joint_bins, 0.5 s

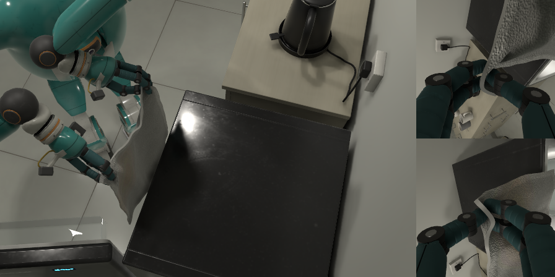R joints 98 53 -32 105 -113 87 29, 611 -75 1099, 62 39 -69, -55 -42 -73, 0, tips 0 -6 142, 12 6 145, -12 4 144. L joints 160 33 -105 104 -75 112 -28, 443 92 1103, 40 71 -58, -20 -55 -81, 0, tips 0 7 146, 12 -5 147, -12 -5 147. Torso joints 398. Camera 1015 -43 1984, -39 21 -90, 48 88 0

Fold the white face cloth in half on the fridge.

139 126 129 114 127 128 124 0 128 128 128 128 128 128 128 128 128 136 129 126 113 130 137 108 0 128 128 128 128 128 128 128 128 128 129
